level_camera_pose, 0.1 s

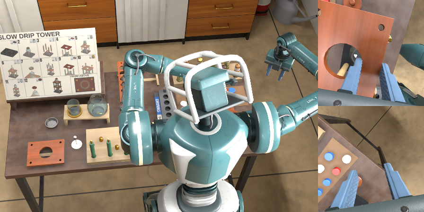R 545 1488 1254, 0 100 -1, 88 0 -47, 44. L 275 1506 1084, 16 99 1, 13 -1 -99, 30. Base. Camera 1708, 2 81 59, 100 -3 0
R636872564500600499588500453044 L569876521516599501513499401030 B500500500

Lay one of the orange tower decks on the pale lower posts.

L567877518516599501513499401001
